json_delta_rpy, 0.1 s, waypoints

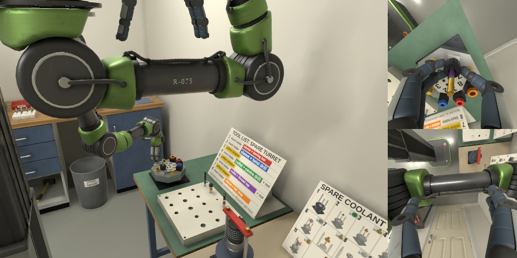R 258 -222 1616, 0 0 -100, 100 0 0, 126, tips 0 -75 146, 12 74 147, -12 74 147. L 470 548 918, -1 -1 -100, 60 80 -2, 22, tips 0 22 145, 12 -20 146, -12 -15 146. Base. Camera 85 -690 1639, 41 83 -39, 90 -44 0

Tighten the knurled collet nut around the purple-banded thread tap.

{"right": {"position": {"x": -0.1, "y": 0.3, "z": 0.0}, "rotation": {"roll": 0.1, "pitch": -0.1, "yaw": 0.0}}, "left": {"position": {"x": -0.9, "y": 1.6, "z": 2.0}, "rotation": {"roll": 0.4, "pitch": -0.6, "yaw": -4.8}, "grip": 0.06, "thumb": {"thumb_x": 0.0, "thumb_y": -12.1, "thumb_z": -3.8}, "index": {"index_x": 0.0, "index_y": 10.1, "index_z": -2.9}, "middle": {"middle_x": 0.0, "middle_y": 8.4, "middle_z": -3.1}}, "base": {"forward": 0.0, "left": 0.2, "turn_left": 0.0}}
